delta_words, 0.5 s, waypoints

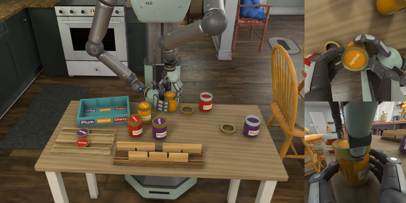R 87 860 1292, 79 9 -61, -61 1 -79, 64, tips 0 -44 145, 23 37 146, 0 38 146, -23 39 146. L 86 802 1294, 4 100 -2, -90 4 44, 64, tips 0 40 145, 23 -35 146, 0 -41 147, -23 -36 147. Base. Camera 1703, -1 55 84, 100 2 0

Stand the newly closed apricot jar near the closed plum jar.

R left 3 up 1 away 1 ccw 1 open 3t500499500i500502500m500502500r500502500 L down 1 ccw 1 close 14t500463488i500518496m500525496r500520495 B500500500
